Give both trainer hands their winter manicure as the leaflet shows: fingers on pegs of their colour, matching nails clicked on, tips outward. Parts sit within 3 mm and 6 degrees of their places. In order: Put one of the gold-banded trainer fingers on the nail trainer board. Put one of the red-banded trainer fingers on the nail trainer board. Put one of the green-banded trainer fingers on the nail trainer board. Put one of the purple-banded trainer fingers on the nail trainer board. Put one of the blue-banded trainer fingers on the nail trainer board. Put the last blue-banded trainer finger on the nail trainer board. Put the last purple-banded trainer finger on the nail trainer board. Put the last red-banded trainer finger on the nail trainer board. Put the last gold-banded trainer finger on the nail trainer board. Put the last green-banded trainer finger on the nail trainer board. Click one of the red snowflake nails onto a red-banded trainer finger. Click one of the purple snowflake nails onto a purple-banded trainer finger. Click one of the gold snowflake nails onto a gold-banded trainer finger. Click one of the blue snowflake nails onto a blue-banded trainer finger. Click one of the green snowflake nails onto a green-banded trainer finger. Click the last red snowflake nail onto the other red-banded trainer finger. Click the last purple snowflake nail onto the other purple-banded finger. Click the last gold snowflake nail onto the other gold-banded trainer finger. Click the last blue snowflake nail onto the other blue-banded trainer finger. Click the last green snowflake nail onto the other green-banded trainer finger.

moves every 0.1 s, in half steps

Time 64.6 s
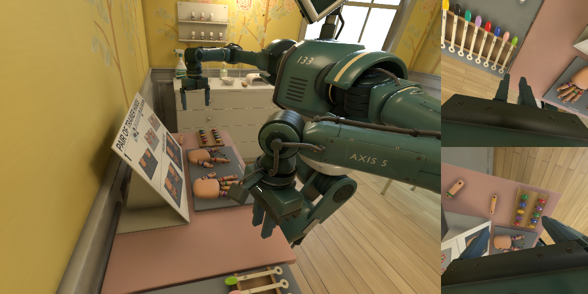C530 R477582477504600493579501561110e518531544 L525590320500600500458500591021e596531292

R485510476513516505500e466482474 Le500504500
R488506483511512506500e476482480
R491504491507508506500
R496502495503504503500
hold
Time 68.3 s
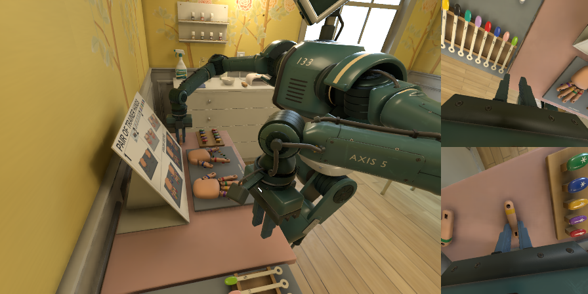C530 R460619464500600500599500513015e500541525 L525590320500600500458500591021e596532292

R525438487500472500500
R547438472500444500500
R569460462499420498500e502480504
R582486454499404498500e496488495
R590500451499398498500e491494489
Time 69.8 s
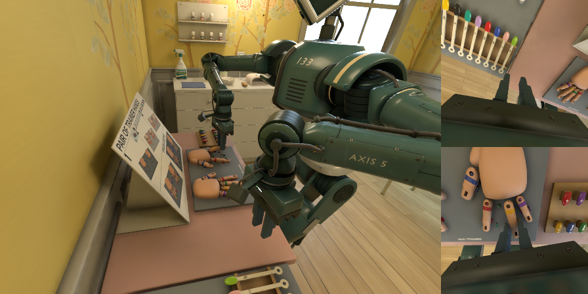C530 R508612439500600500457500590015e492539512 L525590320500600500458500591021e596532292

hold
R500502500
R503508501501500502500
R503514503
R503516501
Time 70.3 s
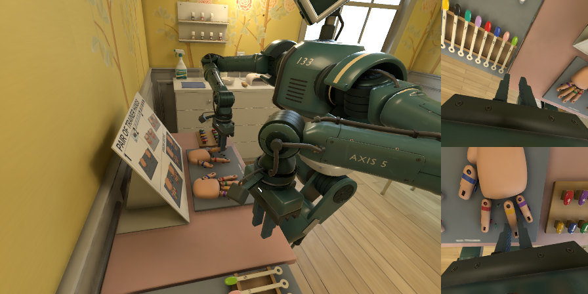C530 R508613440499600500457500590015e492539511 L525590320500600500458500591021e596532292

R500518500
R500516500
R498512501
R500510500
hold
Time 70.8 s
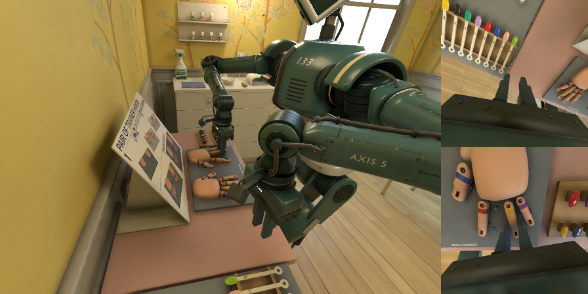C530 R508617440499600500457500590015e492542511 L525589320500600500458500591021e596532292

hold
R500502500502500499510
R500502500502500499505
R502502499
hold
R502498499
R500480500
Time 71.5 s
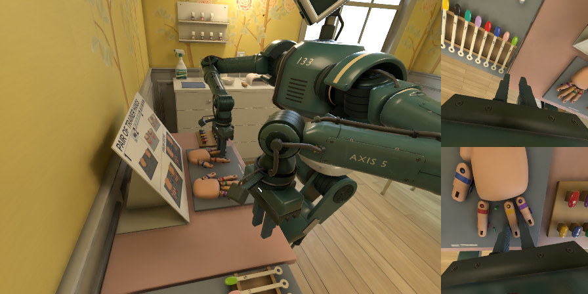C530 R508617440499600501457499590020e492542510 L525590320500600500458500591021e596532292

R495460502498498501500
R464454517498492501500
R432460529497486503508
R405476539497480503500e523464551
R395492543497476503500
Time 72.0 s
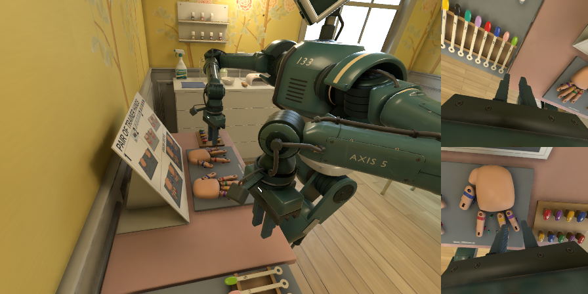C530 R498608444498600499450500587028e496534519 L525590320500600500458500591021e596532292

R389498546496476506500
R390500548496476506500
R387500547496474506500
R388500544496474506500
R390500543496476506500
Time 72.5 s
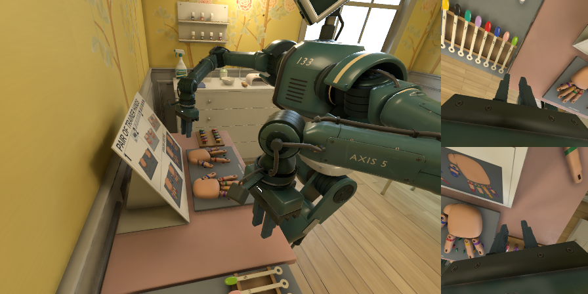C530 R465607457493600493430500572028e500533526 L525590320500600500458500591021e596532292

R389500541495476504500e494500492
R388500540495474504500e487498482
R389502537494474505500
R396510536495476504500
R407522531495480504500
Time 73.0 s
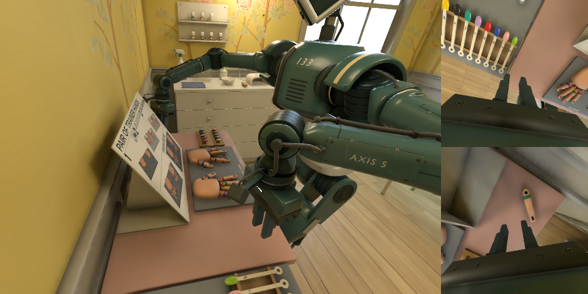C530 R435608467492599487416501554028e496535521 L525589320500600500458500591021e596532292

R440534518497486503500
R473540508
R493526503
R500510500
hold
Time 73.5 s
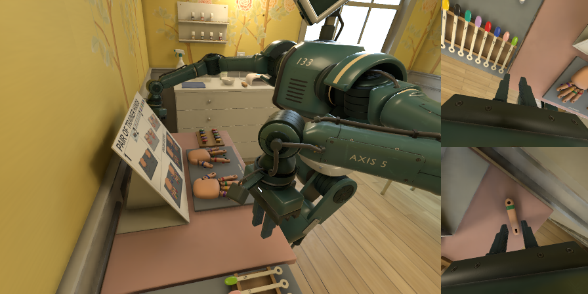C530 R427615470492599485413500549028e494540515 L525590320500600500458500591021e596532292

hold
hold
hold
R499508498500498500500
R499516498
R499520498500498500500
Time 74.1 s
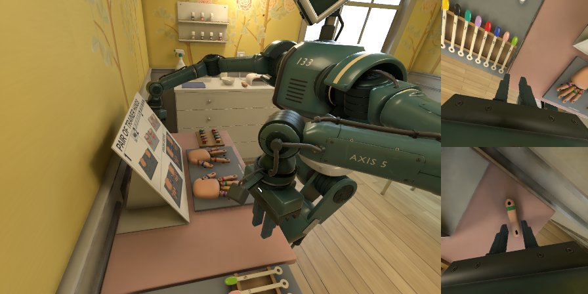C530 R426617470492599485412500548028e494541515 L525590320500600500458500591021e596532292

R500520500
R500516500
R500508500
hold
R500502500500500500472
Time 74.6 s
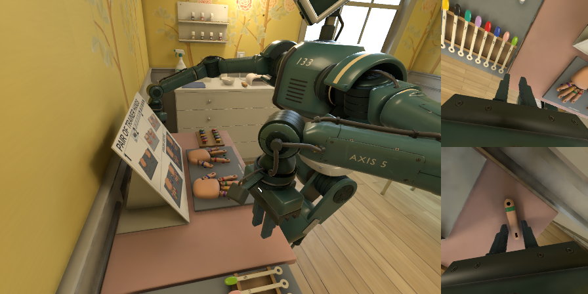C530 R426619470492599485412500548028e494542514 L525590320500600500458500591021e596532292

hold
R500500500
hold
hold
hold
R500478500
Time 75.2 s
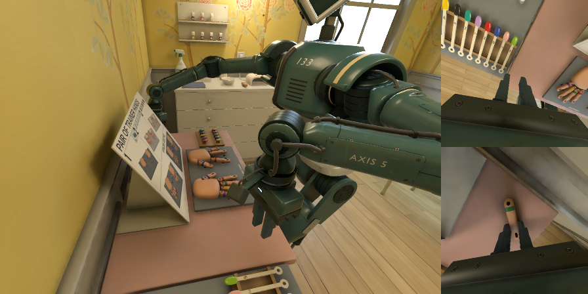C530 R427619470492599485412500548017e494542514 L525590320500600500458500591021e596532292

R505456498500502500500
R527442497500512500500e513460534
R554442493500524500500
R583462489500536500500
R606488487500544500500
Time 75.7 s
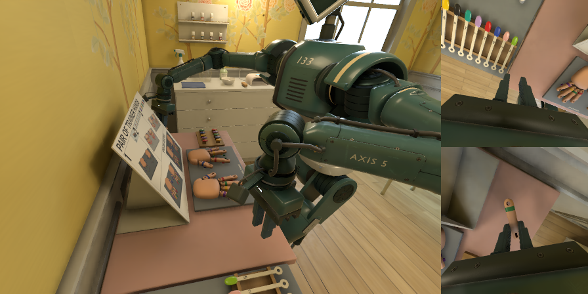C530 R437607468489598487421499562017e499534524 L525590320500600500458500591021e596532292

R617500486499548498500
R617500486499550498500
R616500485500550500500e527492531
R616502480500548500500
R615502472499544498500
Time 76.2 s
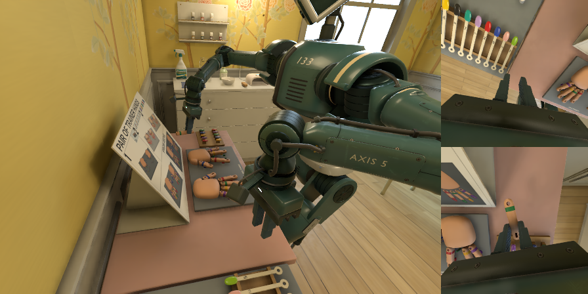C530 R469607464483598493456499590017e507532535 L525590320500600500458500591021e596532292

R611502463501538497500
R603500447501528497500
R595500433500518500500e456512446
R585502422500510500500e444512429
R579500413e439518409
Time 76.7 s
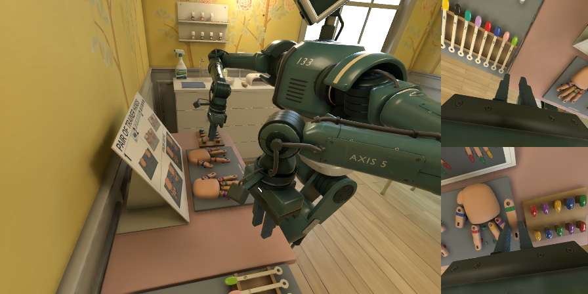C530 R498607447483599497477499597017e499536525 L525589320500600500458500591021e596532292

R576500411e442522397
R570504418e453524392
R551514442
R528524470
R510520489
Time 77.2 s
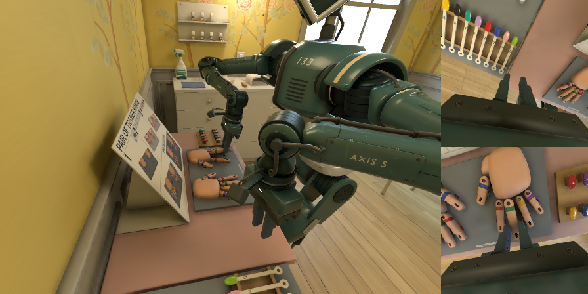C530 R511610432484599497478499597017e489542502 L525590320500600500458500591021e596532292

hold
hold
hold
R499504503498500501500
R501510502
R501516502
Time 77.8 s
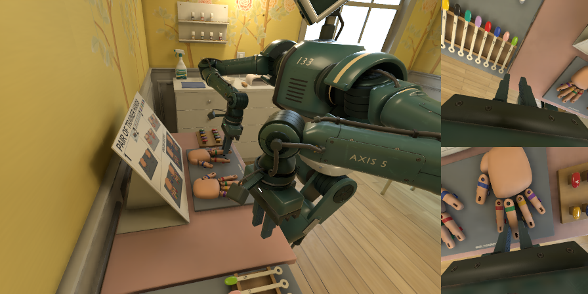C530 R511611432483599496478500597017e489544502 L525590320500600500458500591021e596532292

R500518500
R500518500
R500516500
R500512500
R500510500
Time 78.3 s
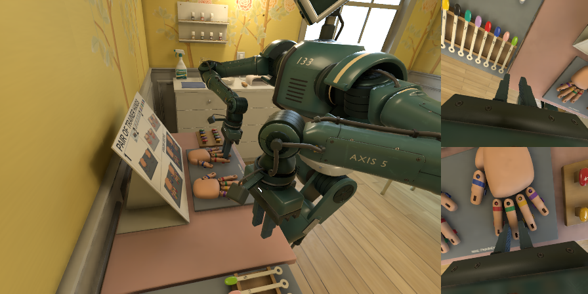C530 R511616432483599496478500597017e490546502 L525590320500600500458500591021e596532292

hold
hold
R500502500500502500510
R500502500500502500505
hold
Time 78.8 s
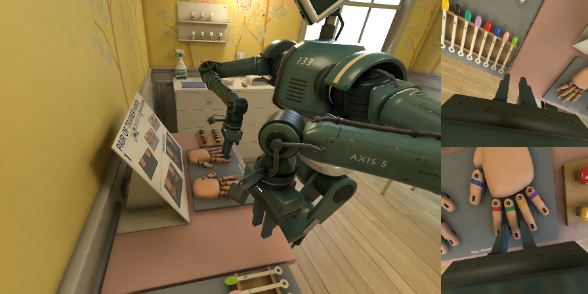C530 R511616432484599496478501598022e490547502 L525590320500600500458500591021e596532292

hold
R500498500
R498480501
R494460505
R476454530502500495500
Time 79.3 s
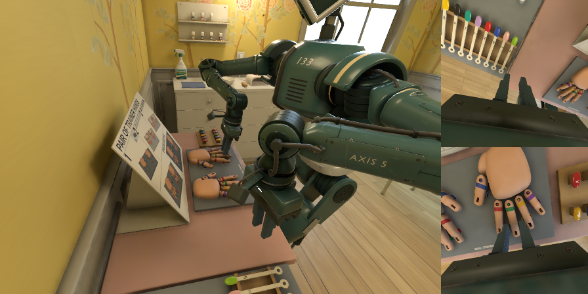C530 R510611433484599496478500598022e490544503 L525590320500600500458500591021e596532292

R456460557502500490496e523450580
R439478578502500486500
R430494589504500485500
R429500591504500485500
R436504586502500486500
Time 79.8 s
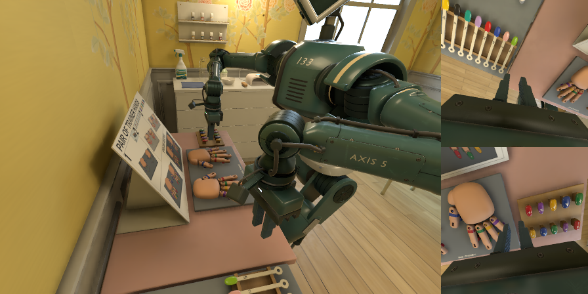C530 R493607455496600499479500598018e501535527 L525590320500600500458500591021e596532292

R457516559502500490500
R476528530
R490522511
R497508503
hold
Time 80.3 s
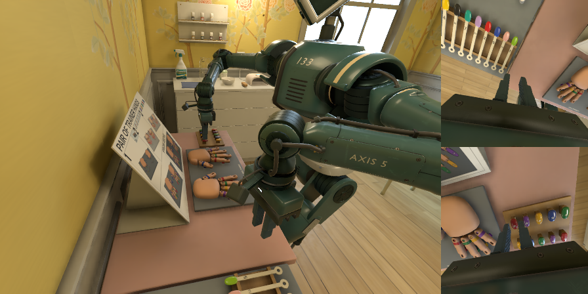C530 R488611461499600500478500598018e505536532 L525590320500600500458500591021e596532292

hold
hold
hold
R499508498499498498500
R498514496501496497500
R499516498
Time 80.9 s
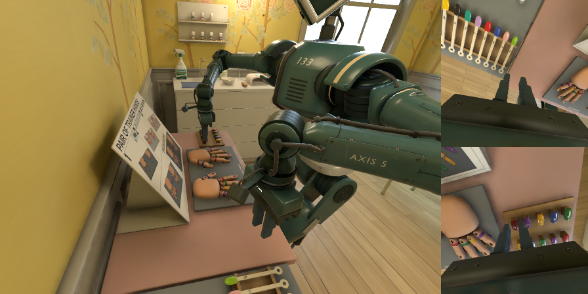C530 R488613461501600500477500597018e505537532 L525590320500600500458500591021e596532292

R500514500
R501510502
R500506500
hold
hold
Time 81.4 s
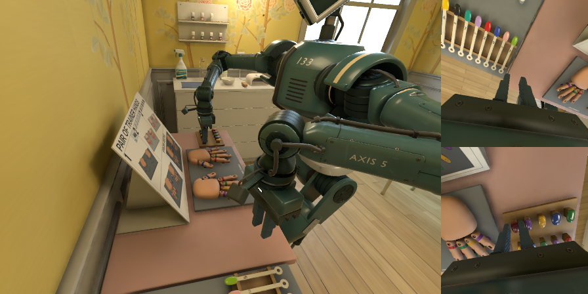C530 R488615461501600500477500597018e504538531 L525590320500600500458500591021e596532292

R500500500500500500482
hold
hold
hold
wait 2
R500490500e498486501
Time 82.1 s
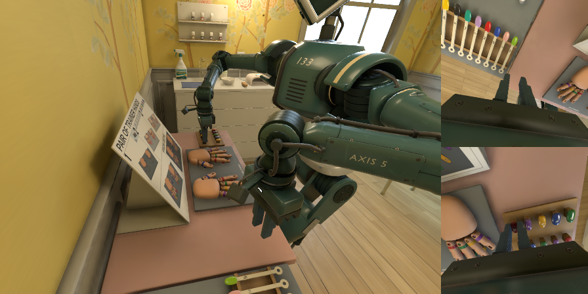C530 R488615461501600500477500597013e504538531 L525590320500600500458500591021e596532292

R501478497e499482503
R506464484500498500500
R515458465500496500500
R529472434500494500500
R544490408500492500500
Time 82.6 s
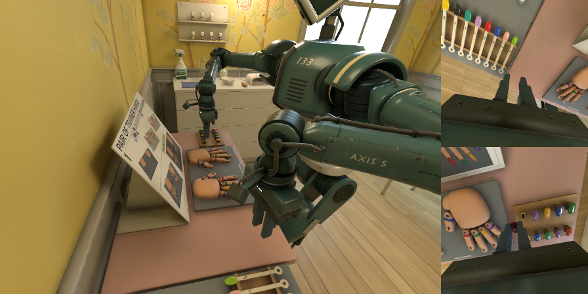C530 R492607453500600500474500597013e500534526 L525589320500600500458500591021e596532292

R549500394500490500500
R550500392500490500500e448510390
R549500394500490500500e457508386
R549500394498490501500e468508385
R549500394497490499500
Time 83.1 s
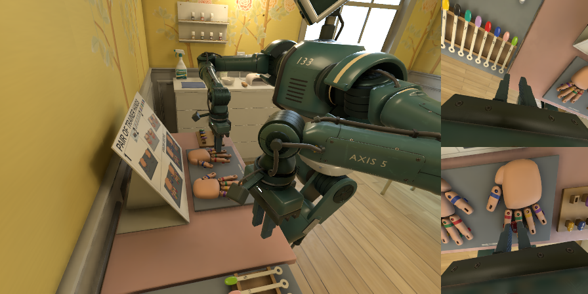C530 R504607428500600501466499594013e487537497 L525590320500600500458500591021e595532292

R549500394499490498500
R548500397500490500500
R547500404498490501500
R535502427498492501500
R522504453
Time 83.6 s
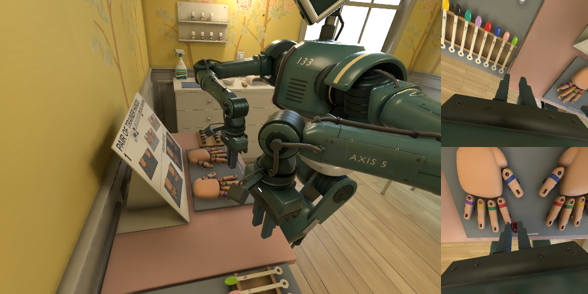C530 R517607400500600501457499590013e487541468 L525590320500600500458500591021e596532292

R512502477
R503502492
hold
R498500501500498500500
hold
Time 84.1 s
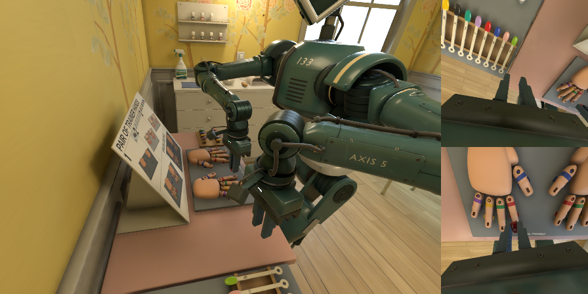C530 R519608396500600500457500590013e488542465 L525590320500600500458500591021e596532292

R501500502500500500500
hold
R500500500
R500502500
R506512504500498500500
R513522509
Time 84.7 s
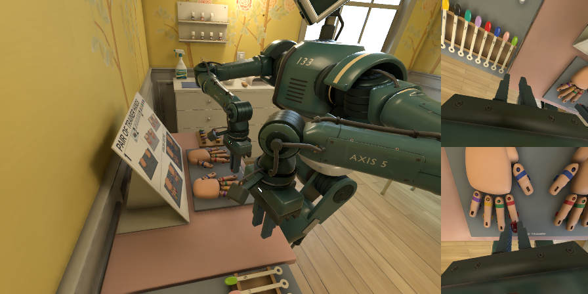C530 R519609397500600500456500590013e488543465 L525590320500600500458500591021e596532292

R510524508e501506502
R503522503
R499518498
R500518500
R498518501
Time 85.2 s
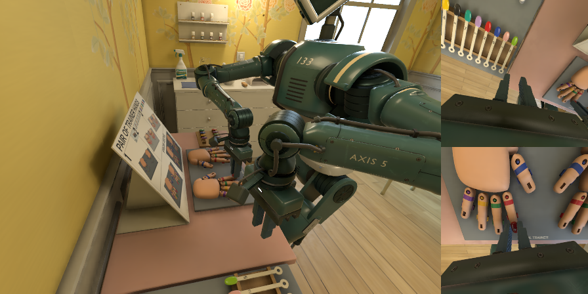C530 R521615398500600500456500590013e488545465 L525590320500600500458500591021e596532292

R500518500
R500514500
R498512501
R498502501
R498492501500500500500
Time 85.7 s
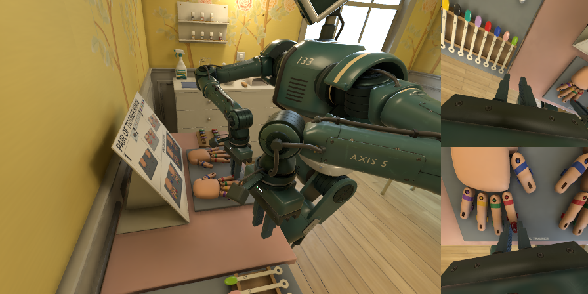C530 R521615398500600500456500590013e488546465 L525590320500600500458500591021e596532292

R498490501
R500492500
hold
hold
R500506500
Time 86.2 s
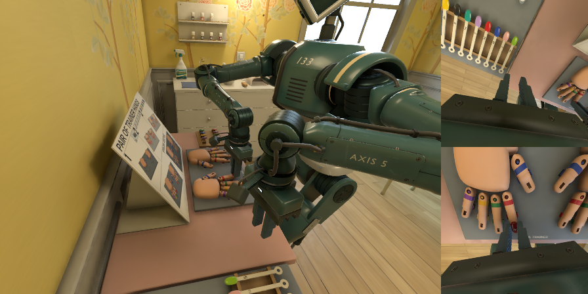C530 R521614398500600500456500590013e488545465 L525590320500600500458500591021e596532292

R500512500
R498510501
R500504500500500500510
R500504500500500500507
hold
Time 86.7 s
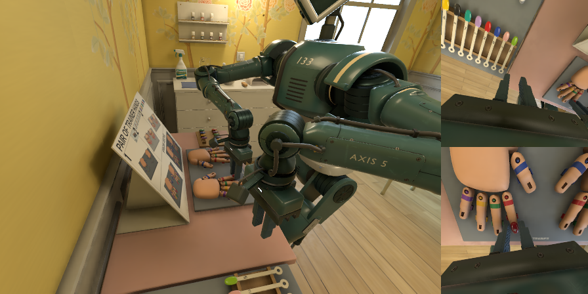C530 R521616398500600500456500590020e488546465 L525590320500600500458500591021e596532292

hold
R500496500
R498478501
R494460507
R481460540500504500500
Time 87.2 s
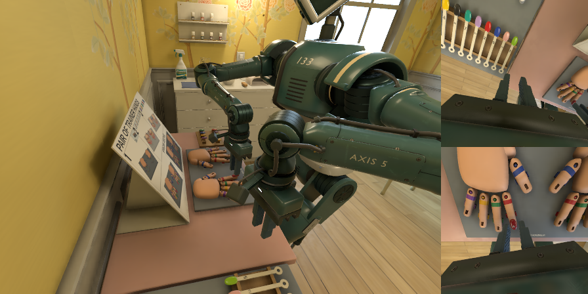C530 R520610399500600500456500590020e488544466 L525590320500600500458500591021e596532292

R464472576500508500497e485472584
R454486598500510500500e490476608
R451496606502510499500e499482619
R448500607502510499500e512488622
R448500609500510500500e523482623
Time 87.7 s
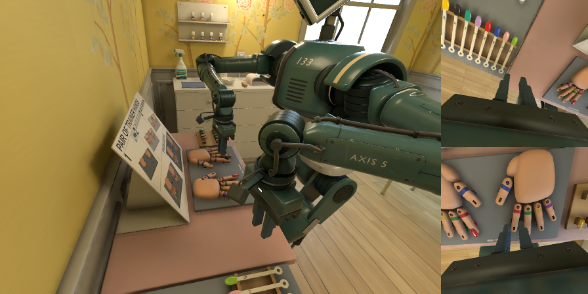C530 R507607426500600500464500593017e487538495 L525589320500600500458500591021e596532292

R450500608500510500500
R450500608502510499500
R448500609502510499500
R449502606502510499500
R451502606502510499500
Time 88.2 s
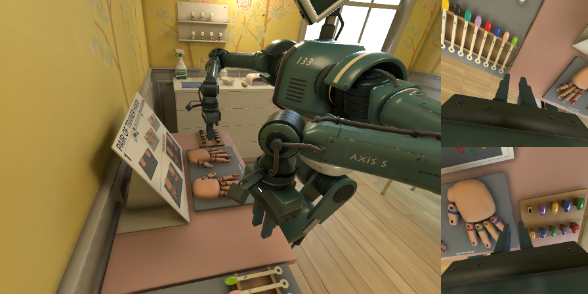C530 R493608455501600500473501596017e500535526 L525590320500600500458500591021e596532292

R454504598501510502500
R467514568501508502500
R482524537
R493520514
hold
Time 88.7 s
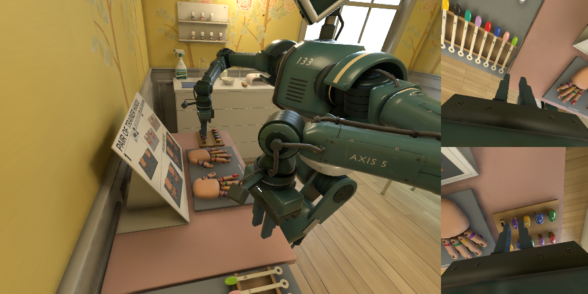C530 R487611468500600500477500597017e509535537 L525590320500600500458500591021e596532292

hold
hold
hold
hold
R498508501500502500500e496496495
R498514501
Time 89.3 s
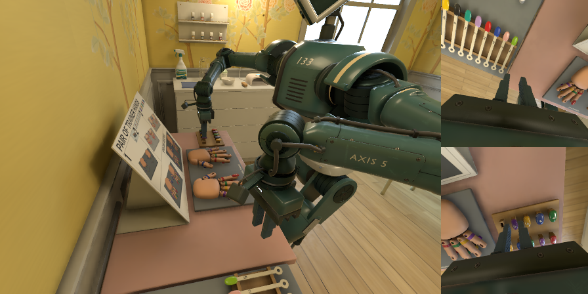C530 R487612468500600500478500598017e509535536 L525590320500600500458500591021e596532292

R497516499500502500500
R500514500
R500510500
R500506500
R500504500
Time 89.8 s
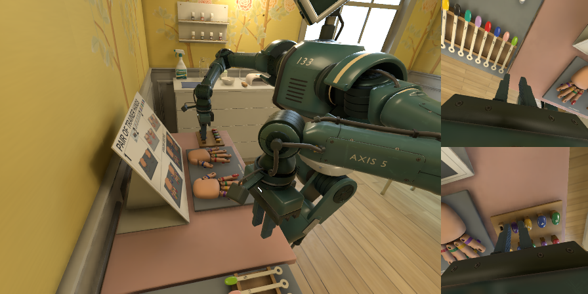C530 R486615467500600500479500598017e508536536 L525590320500600500458500591021e596532292

hold
hold
R500500500500500500483
hold
hold
hold
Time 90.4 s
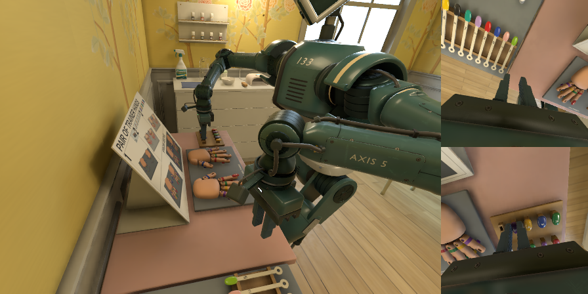C530 R486615467500600500479500598011e508536536 L525590320500600500458500591021e596532292

hold
hold
R500488500
R502476495
R506464480500502500500
R513462457500506500500
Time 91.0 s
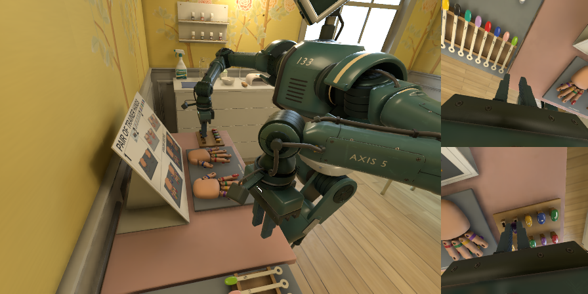C530 R487611466500600500479500598011e508534535 L525589320500600500458500591021e596532292

R523474424500510500500
R531492398500514500500e436506417
R536500387500516500500e433508401
R536500385500516500500e440512393
R536500387500516500500e451516386
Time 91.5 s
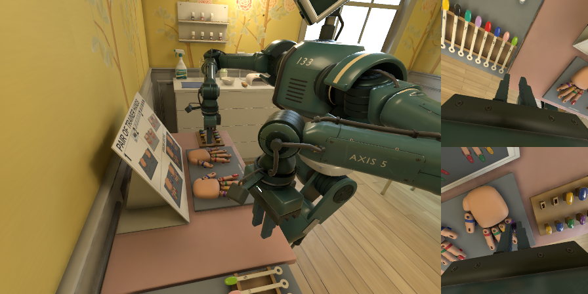C530 R495607440500600501492499600011e493536514 L525589320500600500458500591021e596532292

R538500386498516501500e461518386
R537500384498516501500e471516383
R536500385498516501500e481512381
R536500385498516501500
R536500387498516501500
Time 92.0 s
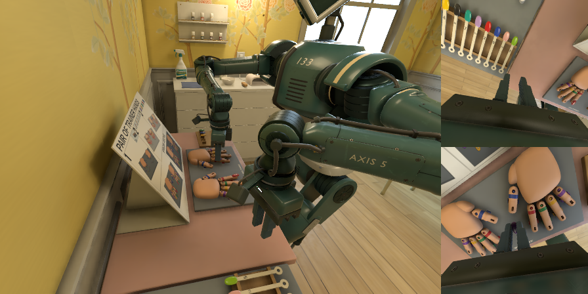C530 R504607412500600501505499600011e486540481 L525590320500600500458500591021e595532292

R536500387498516501500
R536500387498516501500
R535500389498516501500e529504390
R533500395498514501500
R525504419498510501500
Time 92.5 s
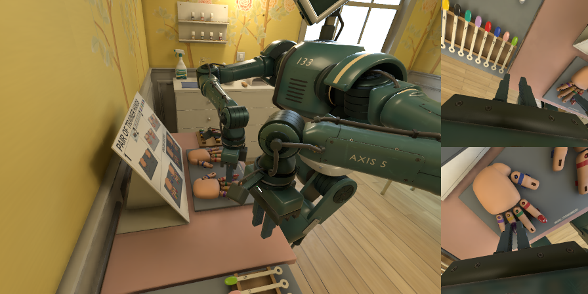C530 R515607382500600501520500598011e492543451 L525590320500600500458500591021e595532292

R516506449500508500500
R504504476
hold
hold
hold
